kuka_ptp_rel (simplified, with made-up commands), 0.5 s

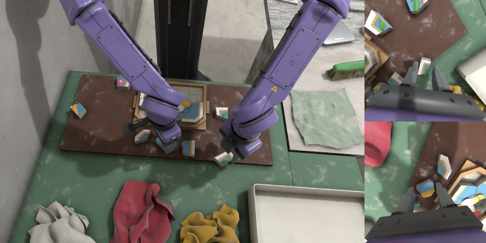R joints 91 1 55 58 -49 -73 -53, 568 -6 44, 0 0 -100, -82 -58 0, 53. L joints 105 16 36 69 -35 -61 -4, 595 183 63, 0 0 -100, 79 61 0, 37. Torso joints 731. Camera 859 32 704, -48 1 -88, -6 100 5

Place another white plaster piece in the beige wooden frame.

R: PTP_REL {A1 -0.32, A2 -0.23, A3 -0.08, A4 -0.59, A5 0.15, A6 -0.02, A7 -0.30}
R: GRIP(34.3)
L: PTP_REL {A1 -0.05, A2 -0.02, A3 0.02, A4 -0.09, A5 0.03, A6 -0.04, A7 -0.03}
